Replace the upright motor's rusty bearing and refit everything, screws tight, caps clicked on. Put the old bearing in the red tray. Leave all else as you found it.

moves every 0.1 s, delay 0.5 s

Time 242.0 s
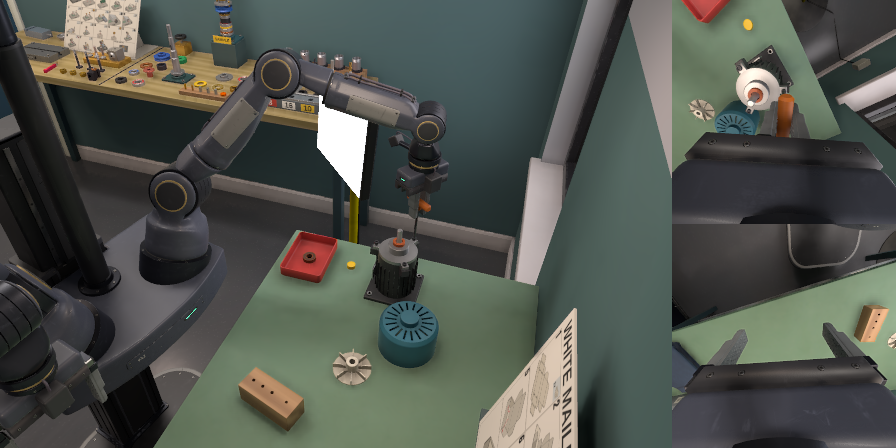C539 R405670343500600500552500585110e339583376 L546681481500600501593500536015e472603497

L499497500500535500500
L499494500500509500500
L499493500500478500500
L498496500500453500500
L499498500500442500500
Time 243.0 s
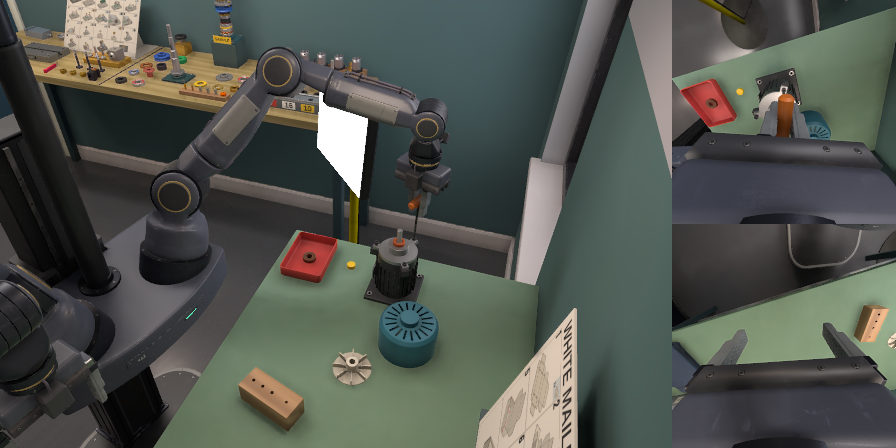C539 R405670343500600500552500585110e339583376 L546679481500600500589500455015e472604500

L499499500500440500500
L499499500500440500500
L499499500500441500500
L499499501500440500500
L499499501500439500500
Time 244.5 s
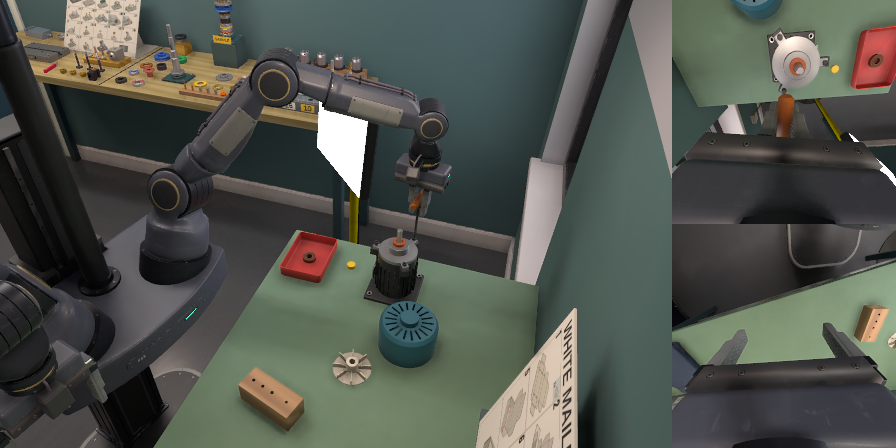C539 R405670343500600500552500585110e339583376 L546679481499600500408500539015e471600485

L499500500500445500500
L499503500500465500500
L499506501501486500500
L499504501
hold
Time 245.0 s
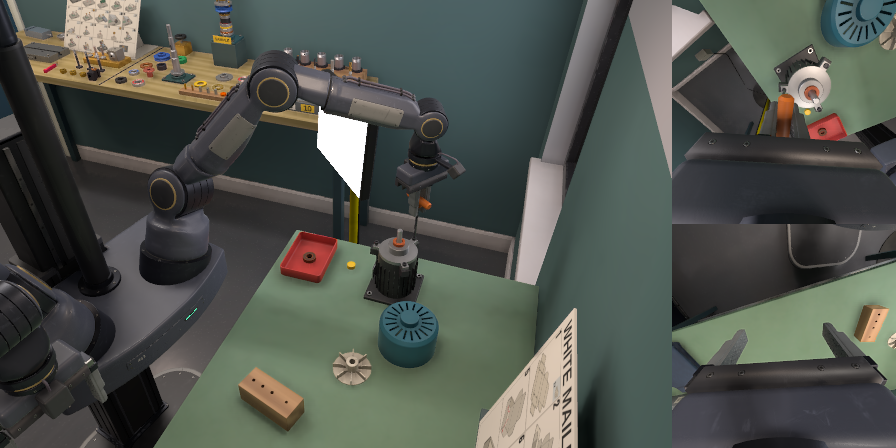C539 R405670343500600500552500585110e339583376 L546679481500600500433500426015e470600478

hold
L499501501500525500500
L499501501500550500500
L499501501499560500500
L499501501499561500500
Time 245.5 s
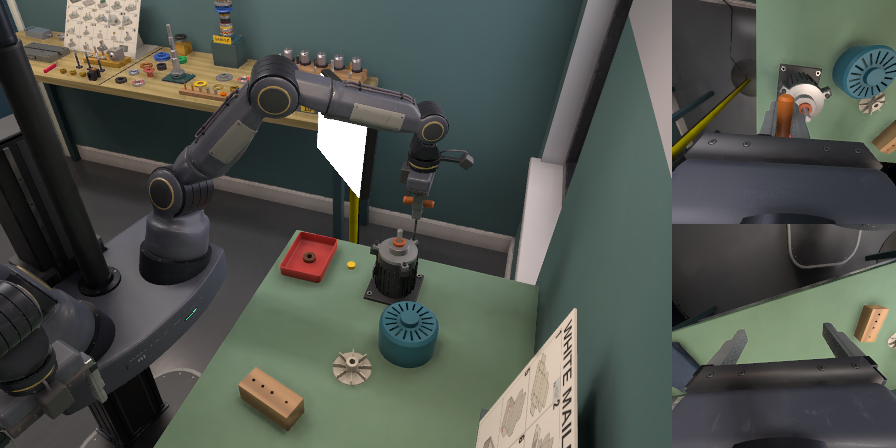C539 R405670343500600500552500585110e339583376 L546681481500600500469500405015e471600475

L499501501500561500500
L499501500500560500500
L499501501500561500500
L499501501500561500500
L499501501500561500500
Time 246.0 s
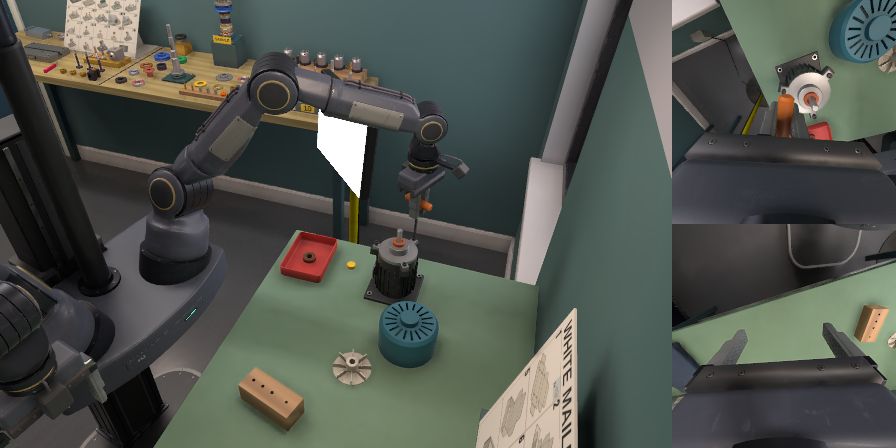C539 R405670343500600500552500585110e339583376 L546681481500600500423500436015e471600479

L500501501500560500500
L500501501500561500500
L500501500499562500500
L499501500499562500500
L499501500500560500500
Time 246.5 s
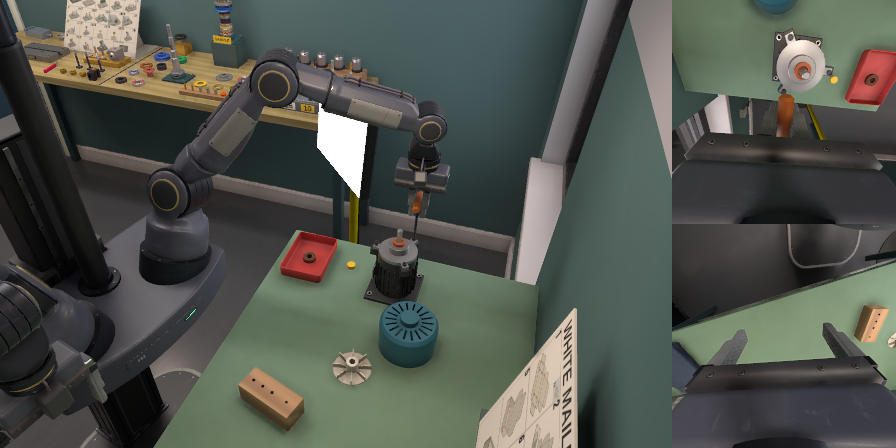C539 R405670343500600500552500585110e339583376 L546681481500600500414500550015e471600487

L499501500500560499500
L499501500499561500500
L499501500499561500500
L499501500500561500500
L499501500500561500500
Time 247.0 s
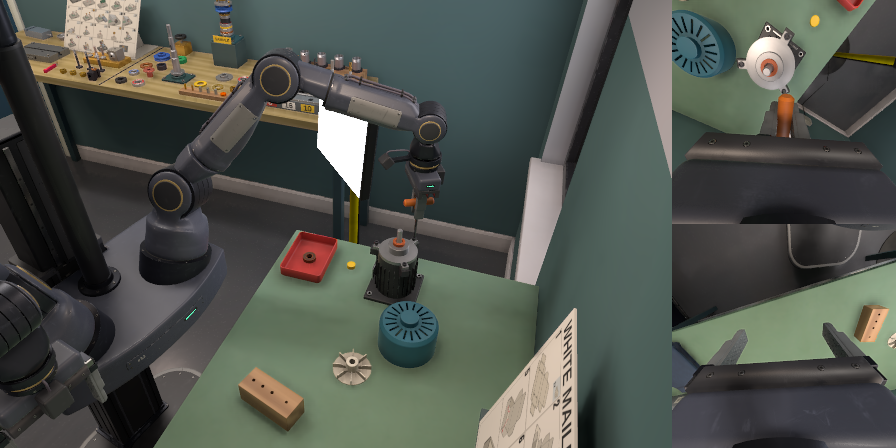C539 R405670343500600500552500585110e339583376 L546681481499600500507500600015e471602492

L499501500499560500500
L499501500499561500500
L499501500500561500500
L499501500500561500500
L499500500499557500500e502506513
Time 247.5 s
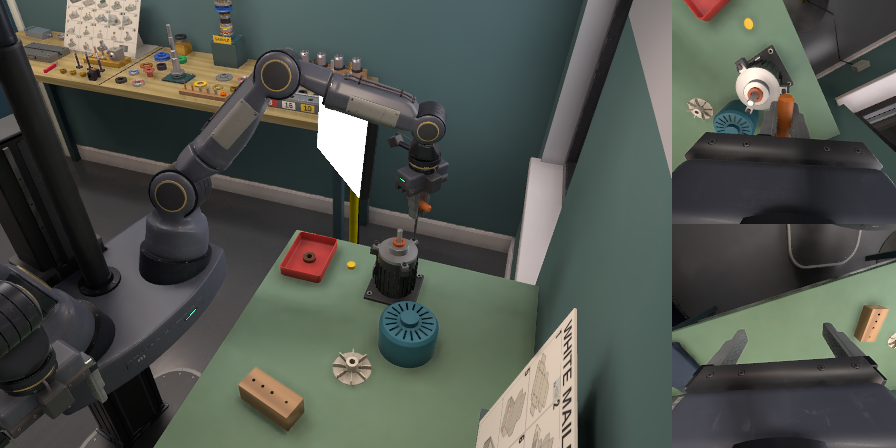C539 R405670343500600500552500585110e339583376 L546681481500600501588500548015e472603496

L499497500499537500500
L499494500500511500500
L499493500500478500500
L498495500500453499500
L499498500500442500500
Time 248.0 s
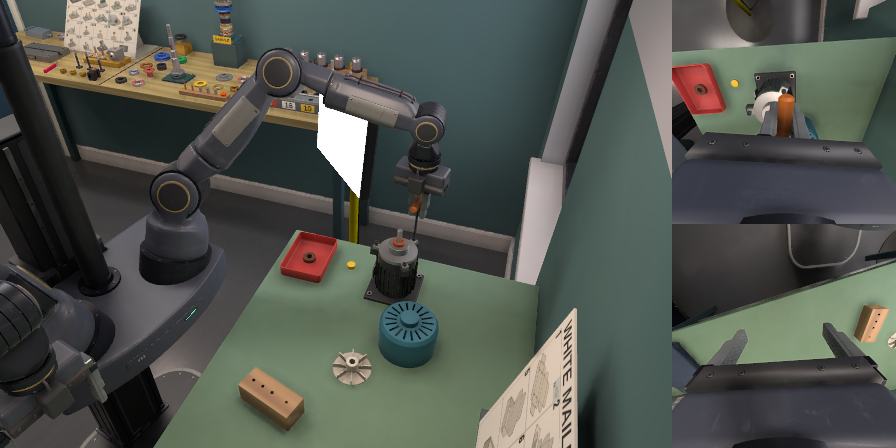C539 R405670343500600500552500585110e339583376 L546681481500600501576500435015e472605502

L499499500500440500500
L499499500500440500500
L499499500500440500500
L499499501500441500500
L499499501500440500500
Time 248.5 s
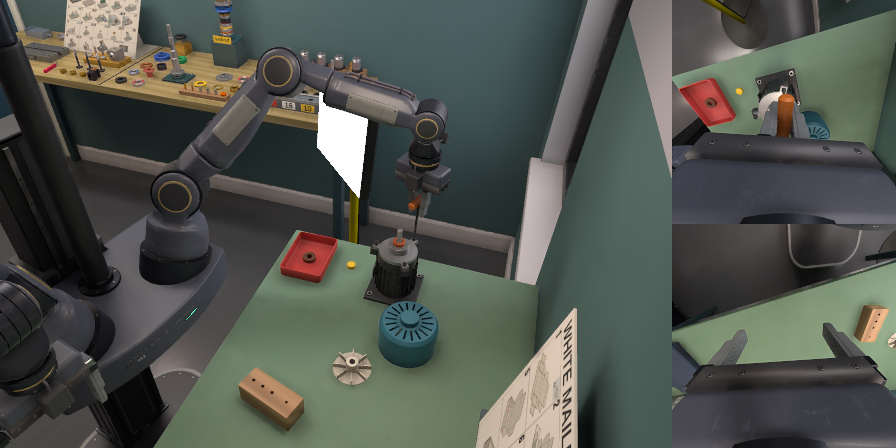C539 R405670343500600500552500585110e339583376 L546679481500600500590500455015e472604500

L499499500500440500500
L499499500500440500500
L499499500500441500500
L498499500500441500500
L498499500500439500500
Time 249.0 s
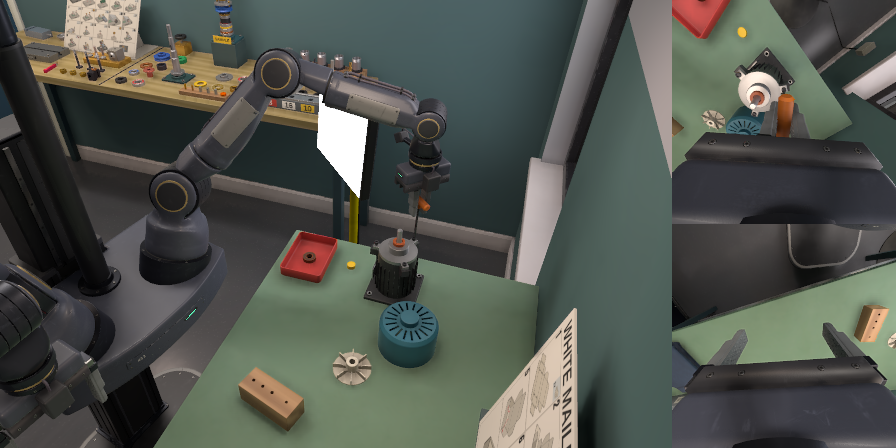C539 R405670343500600500552500585110e339583376 L546679481500600500580500560015e471602495

L499499501500440500500
L499499500500440500500
L499499500500439500500
L499499500500441500500
L499499500500441500500
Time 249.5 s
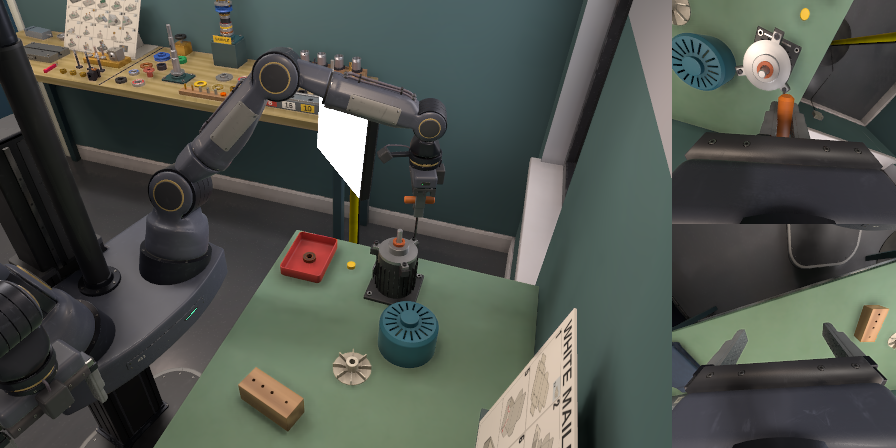C539 R405670343500600500552500585110e339583376 L546679481500600500481500598015e471601490

L499499500500440500500
L499499500500440500500
L498499500500440500500
L498499500500439500500e500500491
L499499501501440500500
